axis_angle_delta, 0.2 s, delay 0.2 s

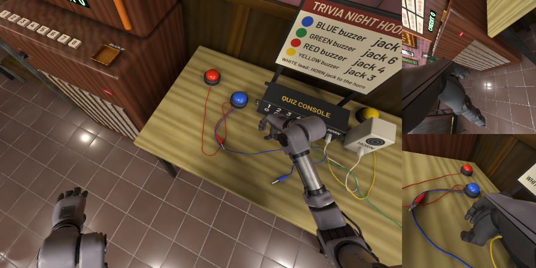R 466 -350 94, -7 17 -98, 100 -2 -8, 28, tips 15 26 124, 22 68 125, 5 68 125, -11 40 66, -27 38 59. L 329 377 131, 4 40 -92, -100 7 -2, 96, tips 15 12 123, 26 -105 124, 5 -106 125, -16 -106 122, -40 -102 103. Base. Camera 217 -14 819, 39 -9 -92, -24 -97 0

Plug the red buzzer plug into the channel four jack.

right position: 1.6 5.7 -0.8; rotation: 0.03 -0.04 1.00 36.6; gripper: 2.8; thumb: 0.0 0.0 0.0; index: 0.0 0.1 0.0; middle: 0.0 0.1 0.0; ring: 0.0 0.0 0.0; little: 0.0 0.0 0.0
left position: 0.0 0.0 0.0
base: 0.0 0.0 0.0
